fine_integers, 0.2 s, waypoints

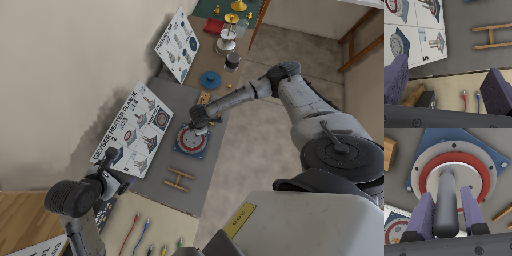R 371 -249 958, 0 0 -100, -91 41 0, 33. L 406 104 1144, 17 -41 -90, -98 -16 -12, 94. Base. Head -44 69. Camera 200 -39 1683, 26 -25 -93, -70 -71 0
37097,-24928,95795,-17041,26361,-42,3331,40642,10397,114388,21710,-18910,6044,9400,0,0,0,-7762,11987

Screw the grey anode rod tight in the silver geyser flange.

37145,-24896,95824,-22597,21900,-54,3331,40691,10423,114388,21763,-18761,6096,9400,-10,24,-4,-7659,11973
